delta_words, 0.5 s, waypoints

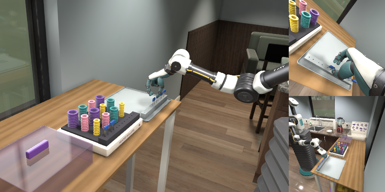R 87 505 1192, 0 100 0, -89 0 45, 21, tips 15 29 124, 24 64 126, 7 65 125, -10 40 66, -21 39 60. Base. Camera 601, 3 40 92, 100 -7 0

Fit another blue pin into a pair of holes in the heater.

R down 27 close 15t500507500i500490500m500491500r500500500l500500500
